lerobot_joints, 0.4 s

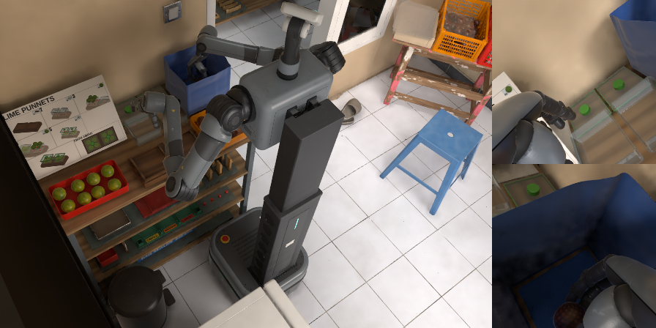R joints 46 11 -41 62 48 -79 18, 583 -1 118, -53 -2 -85, 76 45 -48, 33, tips 17 21 123, 26 71 125, 6 70 125, -14 42 56. L joints -16 42 -8 129 21 -66 30, 464 317 189, 0 -1 -100, -100 -2 0, 96, tips 17 13 122, 29 -106 123, 6 -107 125, -18 -107 121. Torso joints 862. Base. Camera -754 814 1726, 43 -37 -82, -57 -82 7
{"right_j1.pos": 45.8, "right_j2.pos": 10.9, "right_j3.pos": -41.2, "right_j4.pos": 62.4, "right_j5.pos": 48.0, "right_j6.pos": -79.0, "right_j7.pos": 18.0, "right_grip.pos": 34, "right_thumb_x.pos": 17.1, "right_thumb_y.pos": 20.8, "right_thumb_z.pos": 123.2, "right_index_x.pos": 25.7, "right_index_y.pos": 70.7, "right_index_z.pos": 124.9, "right_middle_x.pos": 5.6, "right_middle_y.pos": 70.0, "right_middle_z.pos": 124.7, "right_ring_x.pos": -13.5, "right_ring_y.pos": 42.4, "right_ring_z.pos": 56.3, "left_j1.pos": -15.6, "left_j2.pos": 42.4, "left_j3.pos": -8.5, "left_j4.pos": 128.5, "left_j5.pos": 21.2, "left_j6.pos": -66.4, "left_j7.pos": 30.0, "left_grip.pos": 100, "left_thumb_x.pos": 16.9, "left_thumb_y.pos": 12.7, "left_thumb_z.pos": 121.9, "left_index_x.pos": 29.1, "left_index_y.pos": -106.0, "left_index_z.pos": 123.5, "left_middle_x.pos": 5.6, "left_middle_y.pos": -107.0, "left_middle_z.pos": 124.6, "left_ring_x.pos": -18.0, "left_ring_y.pos": -107.0, "left_ring_z.pos": 121.0, "t1.pos": 862.5, "forward.pos": 0.0, "left.pos": 0.0, "turn_left.pos": 0.0}

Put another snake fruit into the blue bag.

{"right_j1.pos": 45.6, "right_j2.pos": 7.1, "right_j3.pos": -43.4, "right_j4.pos": 49.6, "right_j5.pos": 48.0, "right_j6.pos": -69.1, "right_j7.pos": 12.4, "right_grip.pos": 19, "right_thumb_x.pos": 17.6, "right_thumb_y.pos": 31.7, "right_thumb_z.pos": 121.4, "right_index_x.pos": 24.8, "right_index_y.pos": 64.0, "right_index_z.pos": 123.7, "right_middle_x.pos": 5.6, "right_middle_y.pos": 63.4, "right_middle_z.pos": 122.8, "right_ring_x.pos": -13.3, "right_ring_y.pos": 42.0, "right_ring_z.pos": 57.0, "left_j1.pos": -15.6, "left_j2.pos": 42.4, "left_j3.pos": -8.5, "left_j4.pos": 128.5, "left_j5.pos": 21.2, "left_j6.pos": -66.4, "left_j7.pos": 30.0, "left_grip.pos": 100, "left_thumb_x.pos": 16.8, "left_thumb_y.pos": 12.6, "left_thumb_z.pos": 122.0, "left_index_x.pos": 29.1, "left_index_y.pos": -106.0, "left_index_z.pos": 123.5, "left_middle_x.pos": 5.6, "left_middle_y.pos": -106.9, "left_middle_z.pos": 124.6, "left_ring_x.pos": -18.0, "left_ring_y.pos": -107.0, "left_ring_z.pos": 121.0, "t1.pos": 862.5, "forward.pos": 0.0, "left.pos": 0.0, "turn_left.pos": 0.0}
